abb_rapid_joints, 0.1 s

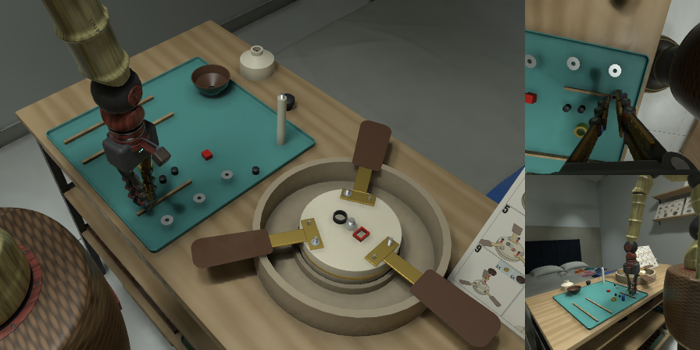R joints -25 6 50 113 1 12 -83, 355 154 46, 0 0 -100, -95 -31 0, 13. Torso joints 254. Base. Camera 135 -542 868, 40 54 -74, 79 -61 -1
MoveAbsJ [-25.1,5.6,49.8,112.6,0.7,11.9,-83.4], vmax, fine, tool0;
g_MoveTo 13.0;
Set_torso [253.7];
Set_base [0.0,0.0,0.0];

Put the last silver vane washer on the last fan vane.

MoveAbsJ [-25.4,5.1,50.2,112.6,-0.8,11.6,-105.7], vmax, fine, tool0;
Set_base [0.0,-0.2,0.0];
